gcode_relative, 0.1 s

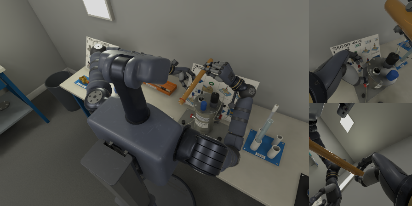R 486 -58 473, 12 99 -3, -34 7 94, 18, tips 16 27 124, 24 60 126, 6 60 125, -10 43 56, -22 42 51. L 508 26 324, -13 -57 -81, -98 22 0, 50, tips 15 -14 124, 23 -79 126, 6 -79 125, -10 -40 66, -21 -40 59. Base. Camera -184 -274 1034, 51 43 -75, 53 -84 -12

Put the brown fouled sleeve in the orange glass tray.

T1 G91 G1 X0.0 Y-0.3 Z0.9 A-1.4 B-7.9 C-2.6 S3.2
T2 G91 G1 X0.0 Y0.0 Z0.0 A0.0 B0.0 C0.0 S50.4
